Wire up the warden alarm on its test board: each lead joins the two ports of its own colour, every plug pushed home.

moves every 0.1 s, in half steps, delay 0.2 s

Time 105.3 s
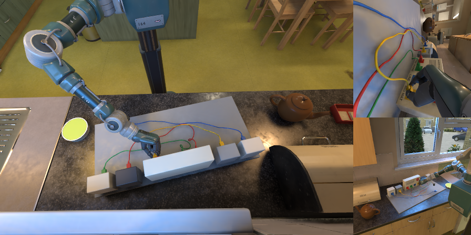C563 R468675293519570431596501528003t517534623i516559625m507545563r490543556l478541551e389587358

R498500474498498504500
R496500470496498504500e514498497
R496500468e512502497
R496500468e510504497
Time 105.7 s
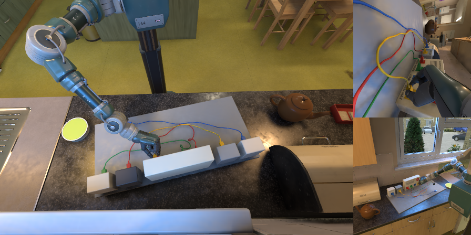C563 R468675293519570431595504531003t519535623i516559625m507545563r490543556l478541551e392585357

R496500466498502502500e508508497
R496502464
Rt499532483i508457476r500500499
hold
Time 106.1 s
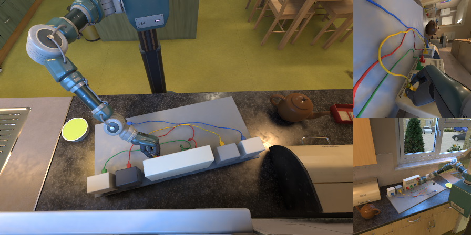C563 R468675289520570431595505532001t521538622i516562626m507545563r490543556l478541551e393585357

hold
R503504492498508496500
R506504500501514492500
R507504509503514490500
